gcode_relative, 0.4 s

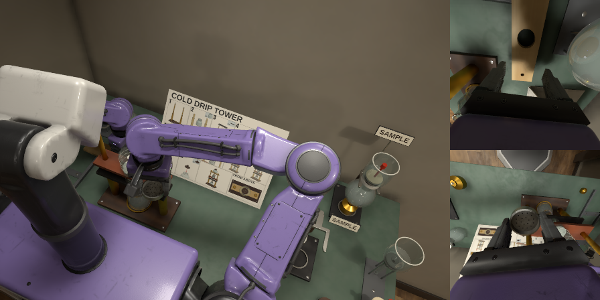R 299 31 986, 1 0 -100, -28 96 -1, 59. L 491 257 765, 0 0 -100, 100 -7 0, 76. Base. Camera -60 -224 1729, 59 14 -79, 37 -92 11

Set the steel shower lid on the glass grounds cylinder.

T1 G91 G1 X40.7 Y68.2 Z33.0 A-0.3 B-0.1 C-0.8 S47.9
